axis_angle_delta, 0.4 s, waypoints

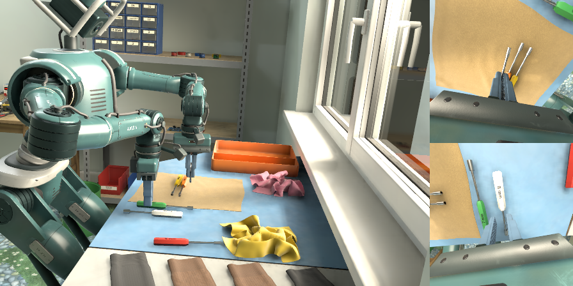R 317 -223 786, 1 0 -100, 12 -99 0, 23. L 402 -24 794, 0 0 -100, -99 -13 0, 4. Base. Camera 541 -1229 1242, -6 96 -28, 100 7 6

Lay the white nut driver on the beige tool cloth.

right position: -0.2 -0.3 -0.9; rotation: 0.05 0.05 -1.00 4.3
left position: -0.1 -1.4 -1.1; rotation: 0.00 0.00 -1.00 6.3; gripper: 0.0
base: 0.0 0.0 0.0
